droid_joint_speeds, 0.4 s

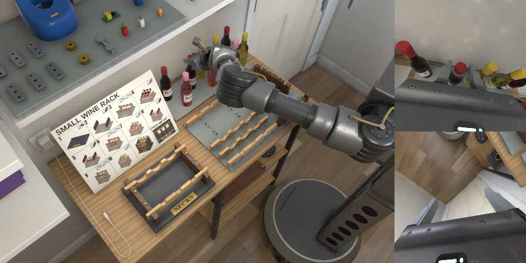R joints 141 54 -141 119 -71 21 -172, 431 -420 291, 0 0 -100, 68 74 0, 110. L joints 94 16 -120 74 -26 -29 -47, 791 122 194, 80 -15 -59, -18 -98 1, 38. Torso joints 875. Base. Camera 135 903 1216, 34 -42 -84, -78 -62 0

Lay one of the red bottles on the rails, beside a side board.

[0.00, 0.00, 0.00, 0.00, 0.00, 0.00, 0.00, 0.00, -0.01, 0.00, 0.00, -0.01, 0.00, 0.00, 0.00, 1.00, 0.000, 0.000, 0.000, 0.000]
